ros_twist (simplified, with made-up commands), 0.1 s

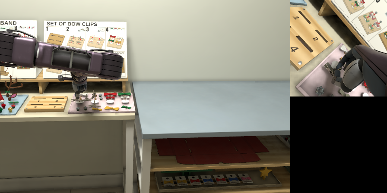R 461 -150 51, 0 0 -100, 83 56 0, 0, tips 14 30 90, 16 44 92, 5 36 60, -8 34 54, -18 33 48. Base. Camera -618 -817 578, 88 28 -38, 31 -95 3

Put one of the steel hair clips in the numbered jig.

twist: {linear: {x: 0.000, y: 0.000, z: 0.000}, angular: {x: 0.00, y: 0.00, z: 0.00}}
gripper: {position: 0.000}
thumb: {thumb_x: 0.000, thumb_y: 0.000, thumb_z: 0.000}
index: {index_x: 0.000, index_y: 0.000, index_z: 0.000}
middle: {middle_x: 0.000, middle_y: 0.000, middle_z: 0.000}
ring: {ring_x: 0.000, ring_y: 0.000, ring_z: 0.000}
little: {little_x: 0.000, little_y: 0.000, little_z: 0.000}
cmd_vel: {linear: {x: 0.000, y: 0.000}, angular: {z: 0.00}}
